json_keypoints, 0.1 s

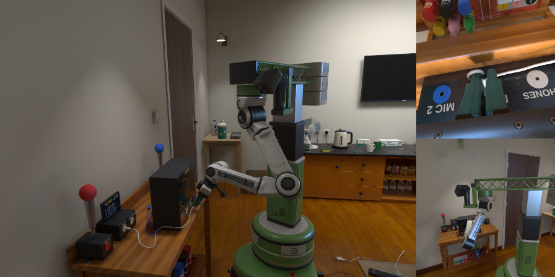R 533 -201 806, 29 -48 -83, 86 51 0, 9. Base. Camera 1359 617 1376, -74 -64 -20, -65 76 -3
{"arm": {"points": [498.0, -142.5, 904.7, 520.3, -207.9, 805.5, 545.1, -193.3, 805.6]}, "base": [0.0, 0.0, 0.000]}

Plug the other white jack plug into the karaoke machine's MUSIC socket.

{"arm": {"points": [500.5, -146.0, 904.3, 526.5, -209.2, 805.2, 543.8, -199.0, 805.3]}, "base": [-0.1, 0.0, 0.000]}
